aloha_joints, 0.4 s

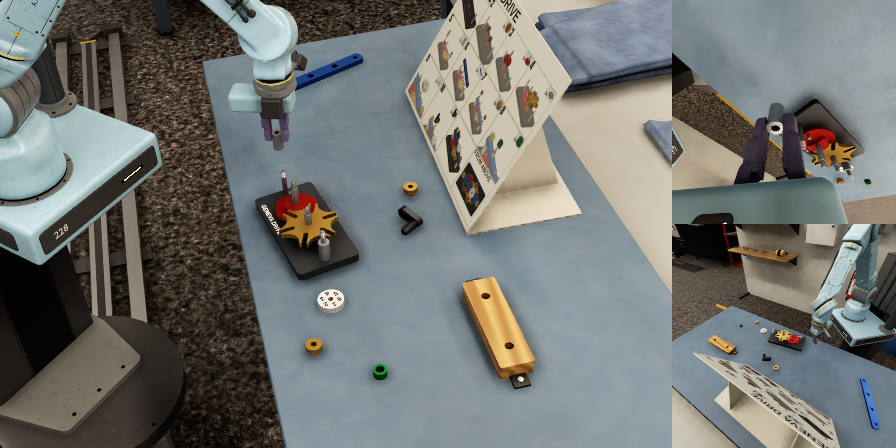R joints -22 31 11 112 -20 45 92, 464 238 95, 0 0 -100, 91 42 0, 16. Torso joints 536. Camera 1344 -786 1064, -46 60 -66, 83 56 -7
[-0.389, 0.537, 0.189, 1.946, -0.354, 0.782, 1.602, 0.23, 0.536]

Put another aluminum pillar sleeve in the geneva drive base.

[-0.262, 0.528, 0.176, 1.861, -0.374, 0.883, 1.421, 0.00, 0.536]
